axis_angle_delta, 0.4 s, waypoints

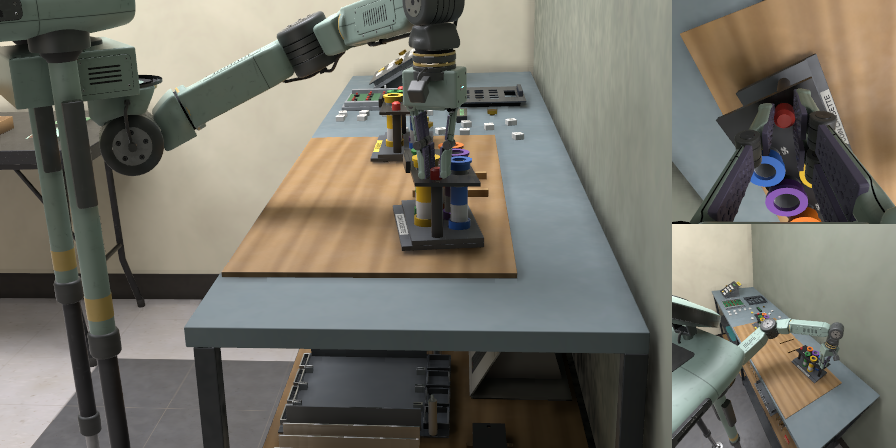R 572 -458 144, 0 0 -100, -60 80 0, 16. Base. Camera -180 -1604 502, 43 85 -31, 89 -46 -5

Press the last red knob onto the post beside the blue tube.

position: 0.1 -0.1 -1.5; rotation: -0.67 0.62 0.41 0.1; gripper: 0.0
base: 0.0 0.0 0.0
